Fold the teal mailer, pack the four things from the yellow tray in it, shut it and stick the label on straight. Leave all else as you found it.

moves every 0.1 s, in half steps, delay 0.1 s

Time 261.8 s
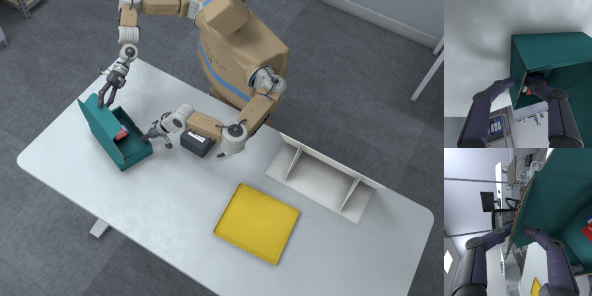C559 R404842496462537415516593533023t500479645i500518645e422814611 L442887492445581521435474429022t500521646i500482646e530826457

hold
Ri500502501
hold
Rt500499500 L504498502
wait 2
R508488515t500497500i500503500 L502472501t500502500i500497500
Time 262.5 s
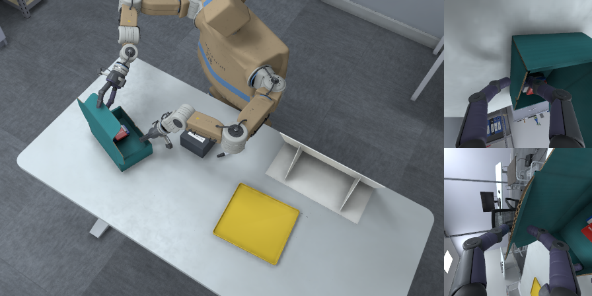C559 R404842496462537415516593533030t500476646i500523647e422814611 L442887492445581521435474429025t500522646i500480647e530826457

R517480530t500495500i500505500 L503444499497502501500t500507500i500492500
R521472548 L503432493492508503500
R519472553501500503500e496476540 L503438484487514505500e505456509
R508480548506492512500e495484542 L501454479476522508500i500498500
R495494538510484520500e493498543 L501470476466530510500
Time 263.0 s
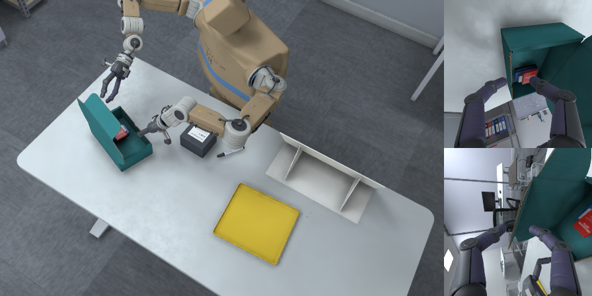C559 R408836507462536415511593535039t500471646i500528647e421809621 L442873489444581518429464439040t500528646i500472647e532817457

R483506530511480528500 L502482472463536513500
R477512524510478529500 L501486470463536513500
R476514522510478529500 L504488469463534513500
R473516523510478529500 L504488469463534513500
R473516525512478530500 L504486469463534513500
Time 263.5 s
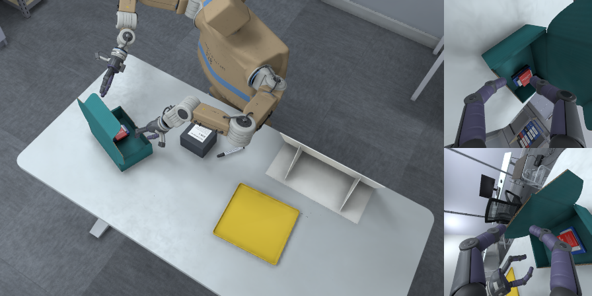C559 R402840513469536412479588543040t500471646i500528647e419813631 L442870480438578509422441481040t500528646i500472647e537813456

R473516523510478529500 L502488468463534511500
R472516522510478529500 L502488468463536511500
R472516522510478529500 L503488466463536513500
R473516523512478530500 L504488469463534513500
R473516523511478532500 L504488469463534513500
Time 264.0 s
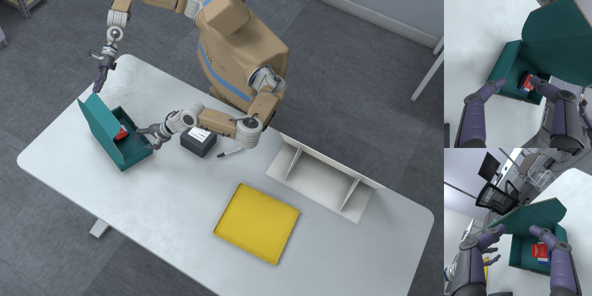C559 R394845519478538410448573544040t500471646i500528647e418815638 L442867471432573504430434528040t500528646i500472647e543812453

R473516523510478529500 L503488466464534514500
R473516523510478529500 L503488466464534514500
R473516523510478529500 L505488467463534513500
R473514523510480529500 L505488467463534511500
R473516523510480529500 L503488466463536511500
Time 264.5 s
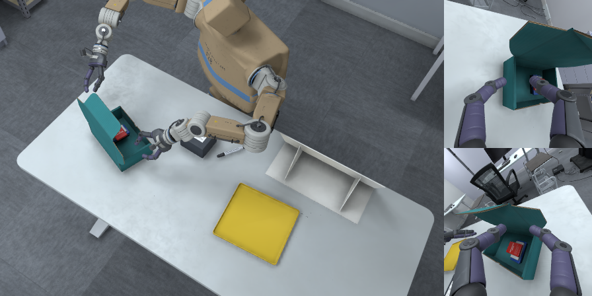C559 R386850525485542410422551537040t500471646i500528647e418816641 L442864462425566504453443568040t500528646i500472647e550814451

R473516520511478532500 L503488466463536513500
R474514521512478530500 L503488466463534513500
R474514521512478530500 L503488466463534513500
R473516523510478529500 L503486466463536513500
R474516521510478529500 L502488468463536513500
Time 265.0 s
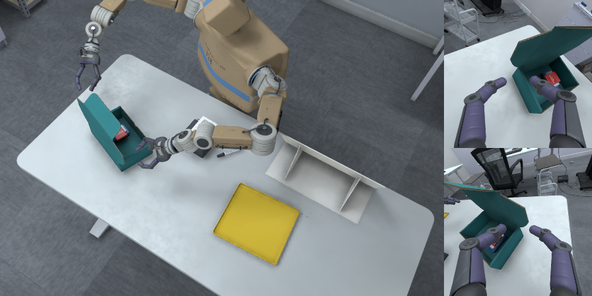C559 R379855530491547412405523523040t500471646i500528647e418816640 L442862453419559508486468594040t500528646i500472647e555815449

R477512516510478529500 L501488470463536513500e503502499
R479510507510480529500 L498490472464534514500e495496502
R477510489509486522500 L486488473468530511500e478498505
R476508471505492513500 L471490477473524509500e461502508
R483504461 L453494486486514506500e442502514
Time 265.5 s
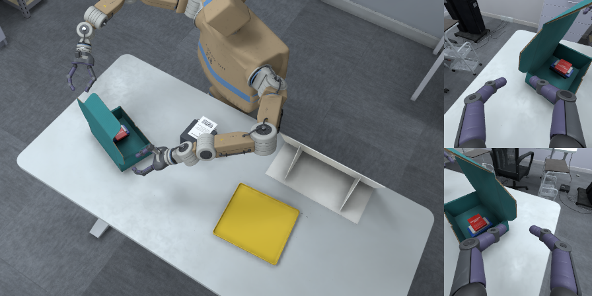C559 R372859529493552415400501508040t500471646i500528647e418815631 L439859445417553515516498599040t500528646i500472647e553815449

R490500460 L445494498e432496521
R498496477 L464496505e453500515
L489496504
R504494500
hold
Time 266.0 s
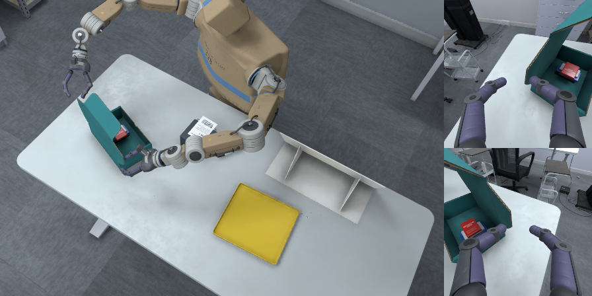C559 R370859524493552415400500508040t500471646i500528647e418816625 L431859445416553516518500598040t500528646i500472647e545814452

R502498501
L502496501498500499500
hold
hold
R503496504
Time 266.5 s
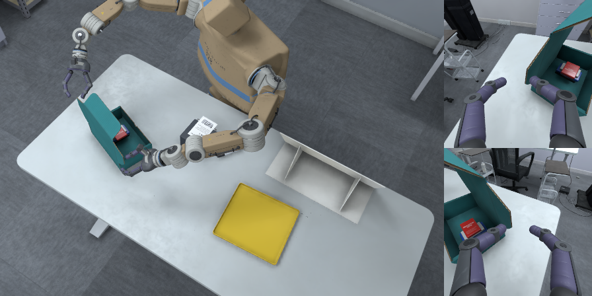C559 R370859524493552415400500508040t500471646i500528647e418816625 L431859444417553515518501598040t500528646i500472647e545814452

hold
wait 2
R512498488500498500500t500504500i500495500 L496498513t500495500i500505500
R521498475 L488498525500498500500
R524496469502498501500t500504500i500495500 L485498531t500495500i500505500
R526496470502498501500t500504500i500495500 L484498532500498500500t500495500i500505500
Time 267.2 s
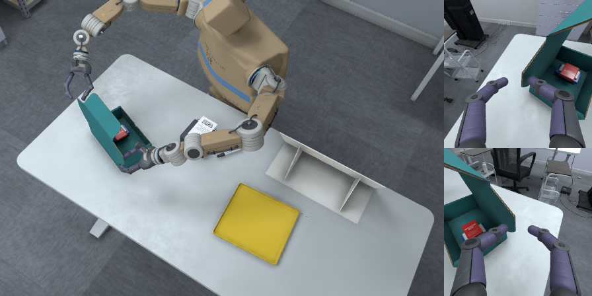C559 R373859519494553415400500507032t500475646i500523647e419816622 L429859448417553515518501598031t500524646i500476647e543814453

R526496470t500504500i500495500 L485496531500498500500t500495500i500505500
R525498472500498500500t500504500i500495500 L487496527t500495500i500505500
R514498485t500504500i500495500 L491496518t500495500i500505500
Rt500504501i500495500 Lt500495500i500505500
Rt500504501i500495500 Lt500495500i500505500
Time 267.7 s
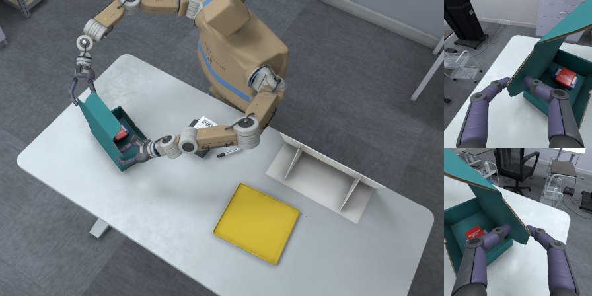C559 R377859513495553415400500506019t500481646i500517647e420816618 L425859454416553514517500599016t500516646i500483647e540813454

R503496504t500505500i500494500 Lt500495500i500505500
Rt500506500i500494500 Lt500495500i500505500
R505496504500502500500t500506500i500494500 L505498504500496500500t500495500i500505500
R515498510500512500500t500506500i500499500e500486513 L513498515500486500500t500495500i500506500
R531498515500524500500t500506499i500500499e500476533 L521498526500476500500t500497499i500506498
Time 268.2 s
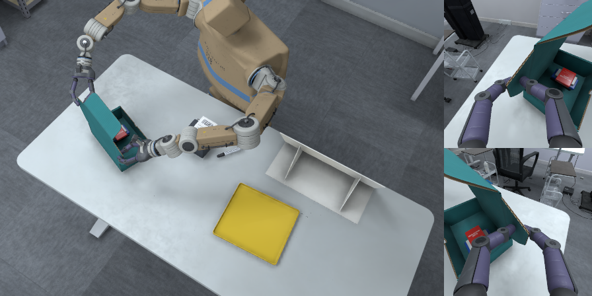C559 R378859514494553416400500507006t500488647i500511647e420815618 L426859454416553512514500599006t500510646i500488647e541813454

R540498515500530500500t500506497i500489495 L521498535500470500500t500492496i500516492
R540500510500530500500t500510495i500477489 L516500536499470502500t500487492i500525486
R538502505498528499500t500513493i500468483 L511502537499470502500t500486492i500526485
R538500500497528501500t500511494i500470484 L508500535501470503500i500527485
R538502494497530501500 L504500538501470503500t500489495
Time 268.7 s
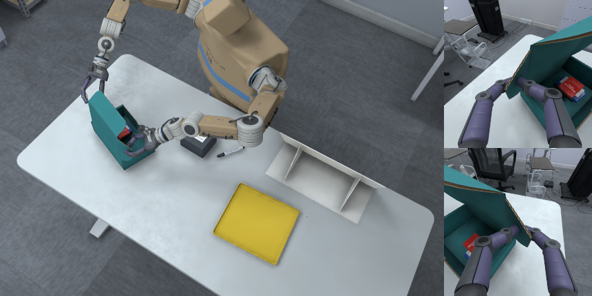C559 R386860517469552420407500536000t500495644i500509646e420809626 L430860462416552487485500599000t500505643i500490646e542809455

R540502490497530501500i500473485 L501502540499470502500i500526486
R539504488497528501500 L496504540499472502500
R539508483496528503500i500475486 L492506540500472504500
R536508480496528503500i500476487 L488508539497470505500
R533508478496528503500 L487510536497472507500t500488494i500523488
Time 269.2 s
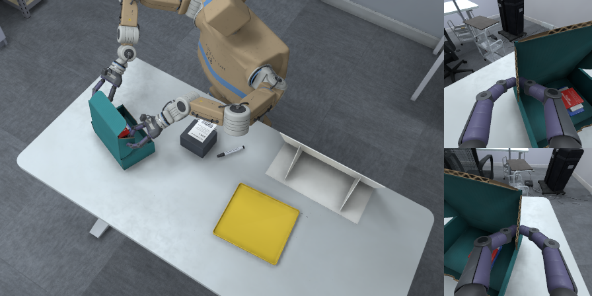C559 R395861514447549430420499560000t500493644i500507645e423806615 L430861471420549464459500591000t500506644i500492645e527805465

R523506484496516503500 L491506524498482504500
hold
L497502507500500500500
L497502505
R507502495501498498500
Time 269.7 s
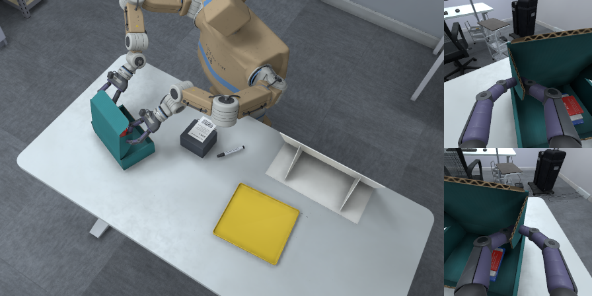C559 R397861513441546434425499566000t500492645i500507645e425806610 L429861473423546457451500587000t500507645i500492645e521806470

hold
R510504498 L501504507
R525514512499494502500 L518512518499506502500
R539522525496492503500 L533522529498512504500t500486493i500522489
R540528528496488503500t500514493i500477488 L534528530497514505500
R532530520494486504500 L529530523497514505500e512518479
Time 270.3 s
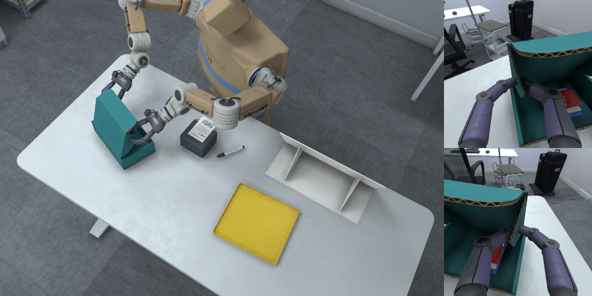C559 R402865517443544431423499563000t500492645i500507645e423807613 L434865476419543460456500590000t500507645i500492645e523807468

R525536517494482504500 L524534518497518505500e526522468
R519536516495478502500 L522536515499522506500e541528456
R515538516495474502500 L519538511499524506500
R512534512494474504500 L516534508498524508500
R507522508496482505500 L511522505
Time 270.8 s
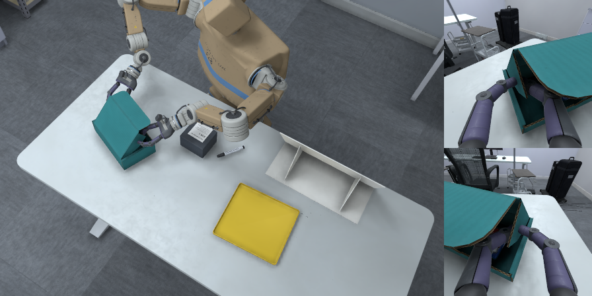C559 R406874522454537419413500550000t500492646i500507645e418817626 L439874479411536474472500596000t500508646i500492645e533814458

L505506504499508502500
hold
hold
Lt500488494i500517492
Lt500496498i500506498
Lt500501500i500499500
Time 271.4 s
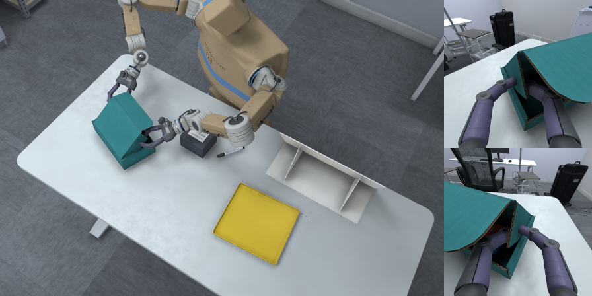C559 R406875523455536418412499547000t500492646i500507645e418818628 L440875479410535475474501597000t500507646i500492645e534815457

L498498504t500503500i500497500
Lt500505500i500495500
Lt500513500i500489500
Lt500511500i500488500
Li500489500
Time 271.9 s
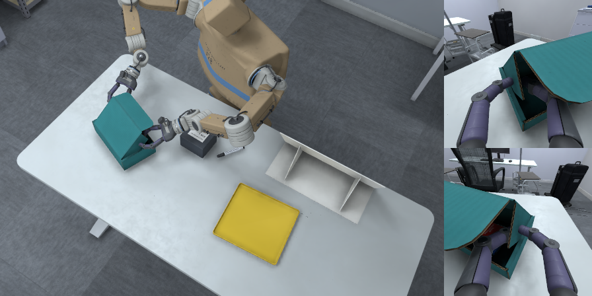C559 R406875523456536418412499547000t500492646i500507645e418818627 L440875480410536476475501597021t500519646i500481646e534815457

Rt500516491i500479489 Li500496501
Li500501501
Li500503501
Li500503500
hold
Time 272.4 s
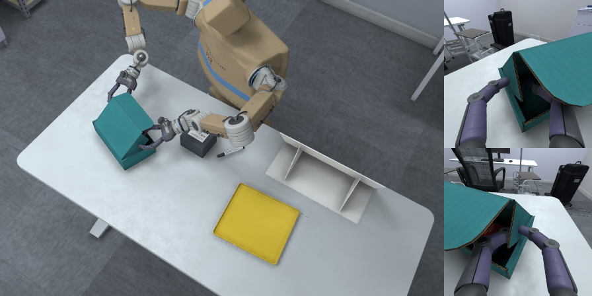C559 R406875522456536418412499547000t500492645i500507645e418818627 L440875480410536477475501597026t500521646i500479647e534815457

hold
L505496503
L521494512
L538494523
L558492523503500499500
L568488511504500497500e546506478
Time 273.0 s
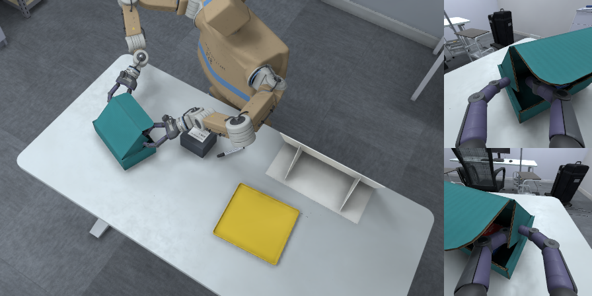C559 R406875522456536418412499547000t500492645i500507645e418818627 L447874483410536477475500597026t500521646i500479647e537814455

L569484482505500494500e573504469
L559482455507500490500
L535478441512502484500e585482481
L509478435520502476500e565472494
L480476435526500470500e525462508
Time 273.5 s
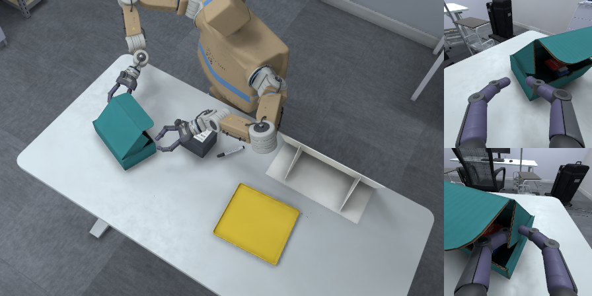C559 R406875522456536418412499547000t500492645i500507645e418819627 L458870472414549482476493597026t500521646i500479647e557811449

Re502498492 L457472437528500465500t500507500i500494500
L446470441529500463500t500517500i500483500
L445470443529500463500
L448474446528500465500
L455476454526500470500
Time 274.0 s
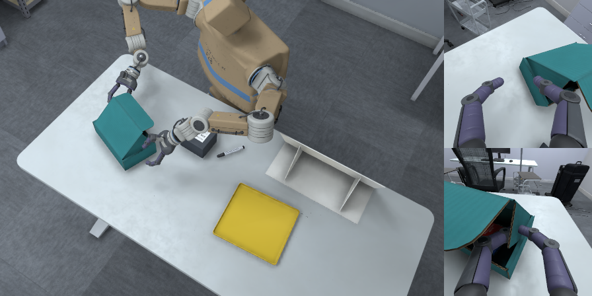C559 R406875522456536418412499547000t500492645i500507645e418818627 L445864456435576499471477593057t500537646i500464647e546802456

L474482476515500483500
Ri500480490
hold
L503498499
L498498504
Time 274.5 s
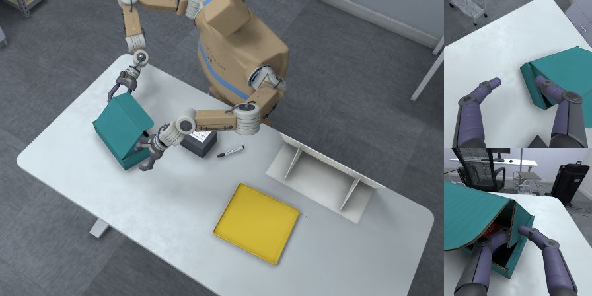C559 R406875522456536418412499547000t500492645i500507645e418818627 L442862453441581504469473591059t500538646i500462646e539801460

L480498519
L457496539
L436498554
L428498563500498500500
L425498568
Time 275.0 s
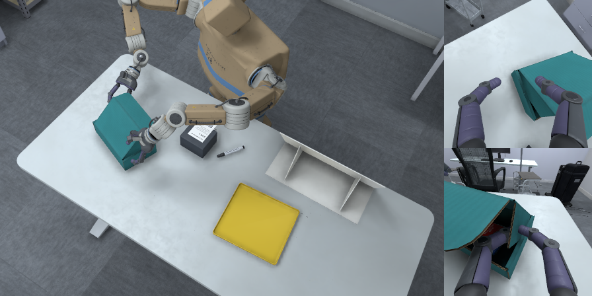C559 R406875522456536417412499547000t500492645i500507645e418818627 L429863463442581504469473591059t500538646i500462646e527801467

L425498573
L433504579
L444510584
L461520581
Rt500513493i500485493 L479526572
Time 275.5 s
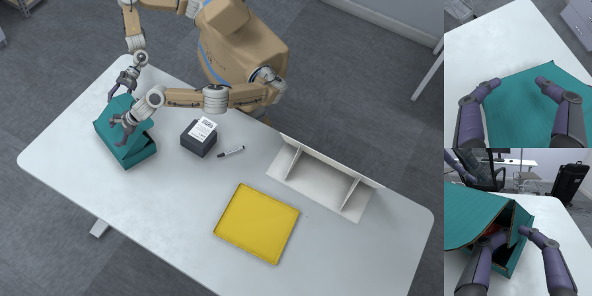C559 R406875522456536417412499547000t500492645i500507645e418818627 L413866484442581504468473591059t500538646i500462646e510805484

Rt500504498i500495498 L501528549
Rt500499500i500501500 L516528528
Rt500497500i500503500 L517516510
R505498503t500495500i500505500
R521494517t500489500i500513501 L506500501500502500500
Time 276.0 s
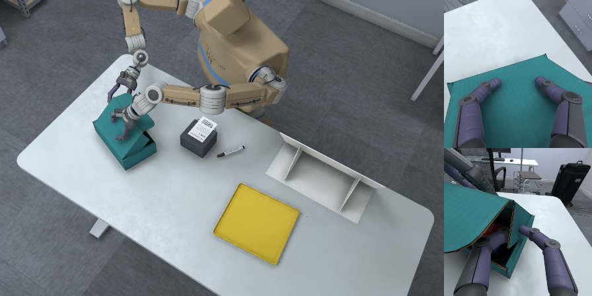C559 R407875522457536417411499546005t500488646i500509645e418818627 L413871491441581504468473591059t500538646i500462646e510807483

R534492536 Lt500501501
R530488561t500494500i500508501
R515482580e500516589
R492472585504498497500e508516613 L507502503497502501500
R483460576509492495500e520492610 L508506506496504503500
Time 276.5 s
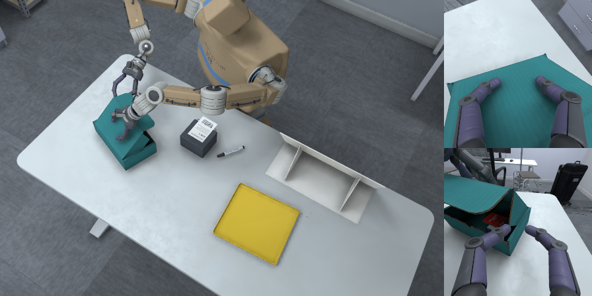C559 R411871539457537418411500546024t500479646i500520646e418820646 L413871491440580504469473591059t500538646i500462646e511807483

R509438546522482491500e531428559 L509506504496506503500t500501500
R541424520536476486500 L509506500495506502500
R561428494540478486500 L509506500495506502500
R568440473536482486500 L508506502
R566466445521490493500 L508504502498504499500
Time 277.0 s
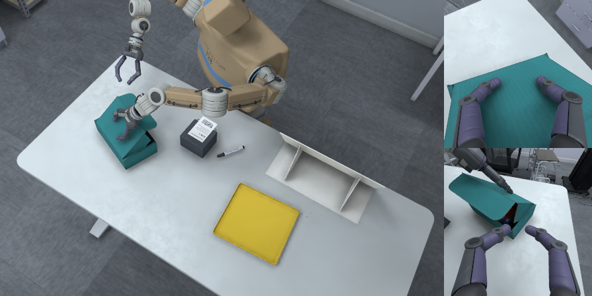C559 R421856543477561424404500528024t500479646i500520646e427796648 L414872492439579504474475593061t500540646i500462646e512807480

R563490424e519450391 L506502501t500498499
R564502413503500499500
R561506414
R561514414 Lt500498500
R558520421
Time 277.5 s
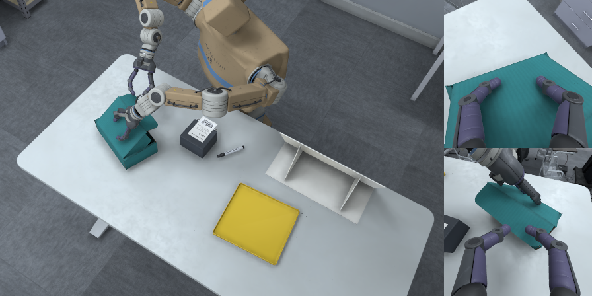C559 R437857521479565427404500528024t500479646i500520646e433787619 L414873492439579505475475593061t500540646i500462646e512807480

R553520432 Lt500497500
R540518448e525508434
R523508471 Lt500497500
Lt500497500
hold
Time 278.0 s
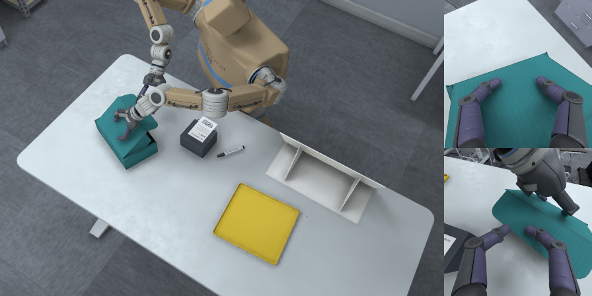C559 R445861509479565427404500528024t500479646i500520646e439788604 L415873492439579505475475593061t500539646i500462646e512807480

R501498503 Lt500497500
hold
hold
R502498501
R503498499 Lt500497500
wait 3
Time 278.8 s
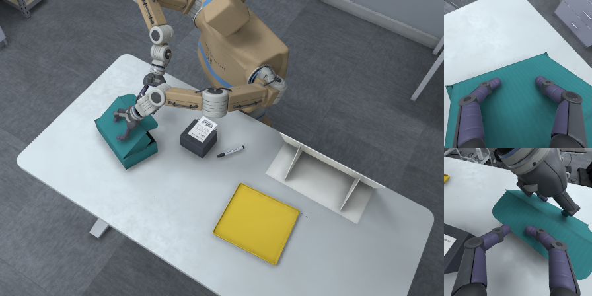C559 R445861509479565427404500527024t500479646i500520646e439788604 L415873492439579505475475593059t500538646i500462646e512807480

R506514501499502502500 L509500504498502499500
R507532499497504501500 L514500509498504499500
R502540496492504503500 L513498506
R492540494488502503500
R485534490485500504500i500501501 Lt500502500
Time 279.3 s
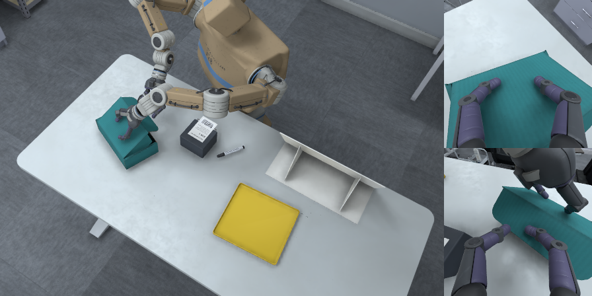C559 R445869508476561424404500530023t500479646i500519646e437794600 L416873493439579505476476594057t500536646i500462647e513806479

R478530485484500506500i500502501 L502498501
R474524481484500506500
R472518480487500505500i500505502
R479508488i500506502 Lt500501500
R489500495i500509503
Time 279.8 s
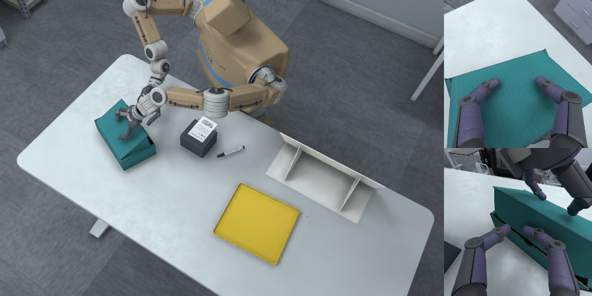C559 R439875504474551418404500530019t500479646i500515645e431804599 L416873493439579505476476594060t500538646i500461647e513806480

Ri500511503
Ri500512503
R496498498i500513504
R490498493i500514504 Li500501500
R483496490i500514504
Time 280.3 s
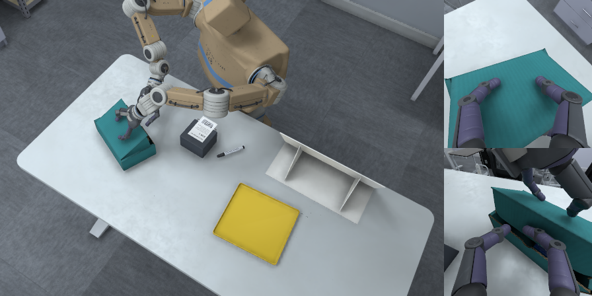C559 R439875504474550417404500530020t500479646i500516645e431805600 L416873493439579505477476594061t500539646i500461646e513806480

R486496491i500514503
R493496497i500514503 Li500502500
Ri500513503
hold
L505504503
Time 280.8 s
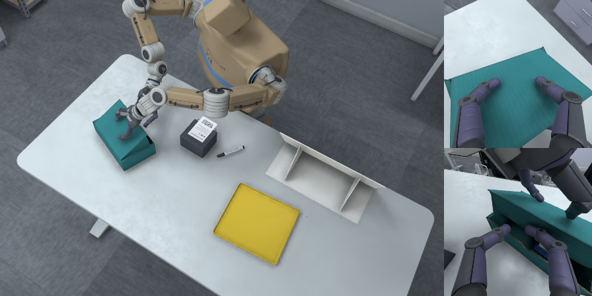C559 R437875502474550418404500529024t500479646i500520647e430805600 L416872493439579505477476594061t500539646i500461646e513806480

R497502501i500513502 L503512499496508503500
R499508502 L502520496490516506500i500503500
R502512501 L503522499491514505500
R502510501i500508501 L507520503492512503500
R501510503i500506501 L508520506493510501500i500499501
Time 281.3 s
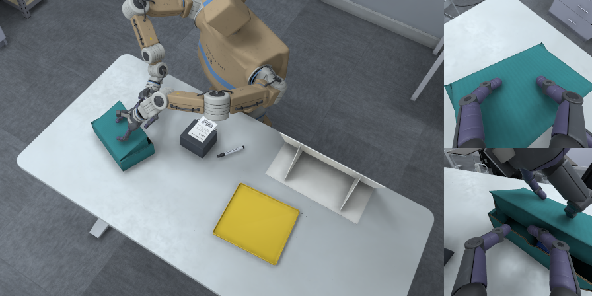C559 R438879503475551418404500530029t500479646i500525648e430808599 L416875493435576506487482597059t500540646i500464646e514808477

R503508504i500505501 L508520506491510500500t500498500
R513498511i500504501 L509520504492510498500
R523488518 L509522504492512498500i500498501
R526478528i500502500e506476505 L509524504490514497500t500498500
R525470536i500501500 L508526506487516498500
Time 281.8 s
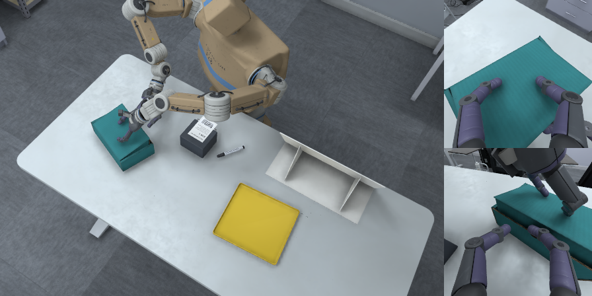C559 R442879507474550418405500530031t500479646i500527648e430806599 L417879493435576505496490599058t500538646i500464646e514808477

R521466544i500496499 L505522504487518500500t500500501i500497501
R517464548i500494499 L505522503487520500500t500501500i500496501
R511464545 L504518502487518500500
R509470537 L502520501491514500500
R506474529 L499518502496508498500i500496502
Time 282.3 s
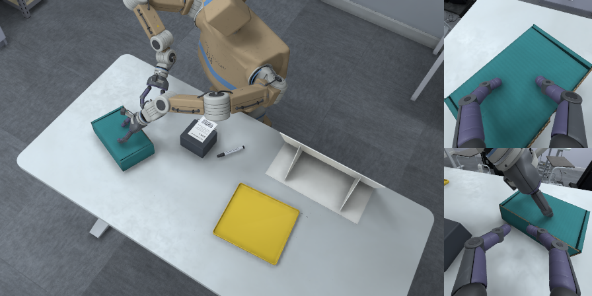C559 R445871518474550417404500530026t500479646i500522647e431799605 L417881494435576505510502599059t500538646i500463646e514808477

R504478524 L503516499
R502486514 L503506499
L504492500
L504470500
L504450502
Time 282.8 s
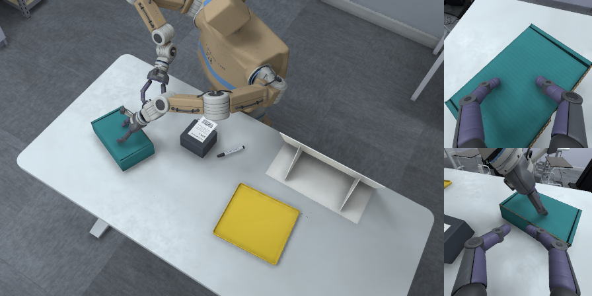C559 R446868521474550418404500530025t500479646i500521647e432794609 L417879494436577506512503599062t500539646i500460648e514807478

R505496503 L505458503i500501499
Li500502499
L502496501
hold
R501498503499500497500t500495500i500504499 L506496501t500494500i500506500
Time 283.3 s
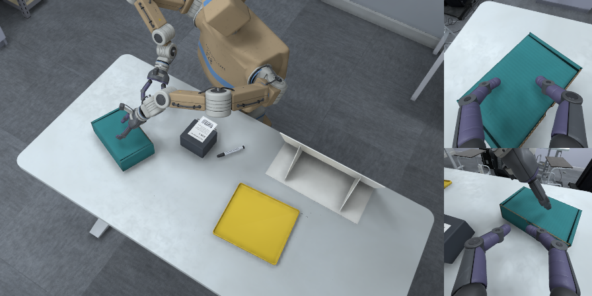C559 R446868522474550418404500530025t500479646i500521647e432794608 L418874494436577506512503599061t500539646i500462647e515804478

R491498518496500485500 L528482498504504500500t500488500i500512500
R480498532492500470500i500504500 L552466494510506498500t500488500i500512500
R470496543490500460500 L571452490514510498500t500496499i500507498
R466496548488498456500e457568635 L583446489517512497500t500497500i500504500
R466496548489498455500e475566630 L590444488518514495500t500494499i500509498
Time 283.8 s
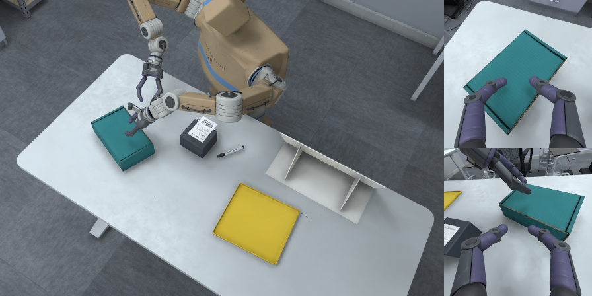C559 R441868529486550415407523529034t500474646i500525647e423803626 L429867492437576515518495598038t500528646i500473646e524800471

R468496549489498455500e490566617 L593444487518514495500t500498501i500501501
R466496548487500454500e502562603 L593442487520514496500t500494499i500509498
R466498548487500454500e510552589 L590442488520514496500t500502501i500497501
R465498550489500455500 L591442486519514493500t500502500
R465500550489498455500 L593442487519514493500
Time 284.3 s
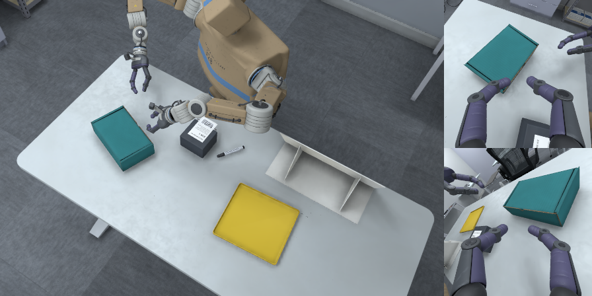C559 R431867543508541409428566523034t500474646i500525647e422821660 L455851489443574536530477593031t500525646i500477646e553796457

R468500549489498453500 L593442487520514496500
R468500547489498455500 L590444488520514496500
R468500547489500455500 L593444487518514495500
R468500549489500455500 L590444488518514495500e562500501
R468498549488500452500 L592442489519514493500e558500504
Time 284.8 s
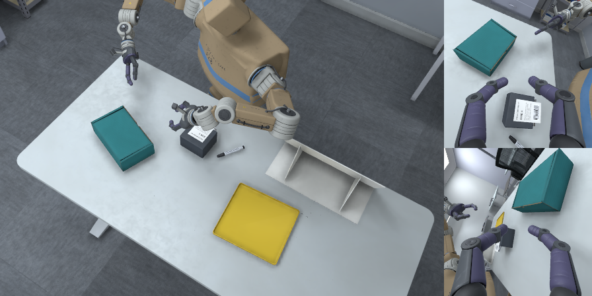C559 R422867556522524406463592514034t500474646i500525647e427830673 L479836486450568554539462584035t500526646i500475647e574798454

R468498547489498455500 L590444488519514493500
R469500545489498455500 L583448489518512495500
R472500540489500459500 L569456491515510496500
R483498525493500477500 L540474495508508497500
L516488499
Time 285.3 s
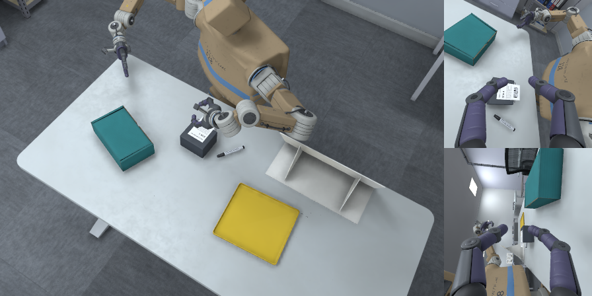C559 R415867566528506404498600506034t500474646i500525647e429835675 L498825483457561567545450574035t500526646i500475647e585799455

L504496502
R503496499500500500500
hold
hold
B497504500
R502498501 B492510500
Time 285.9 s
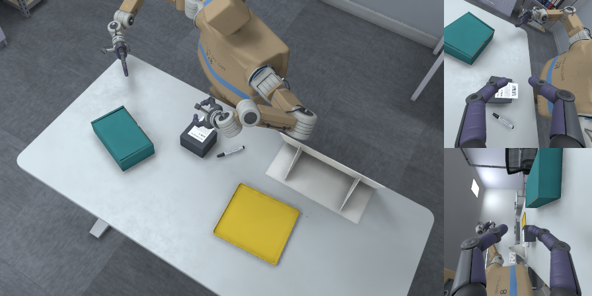C559 R415867566528506404498600506034t500474646i500525647e429835675 L498825483458561567545450574035t500526646i500475647e584799455

B487518500
B482526499
B476533499
B472538500
B468543500
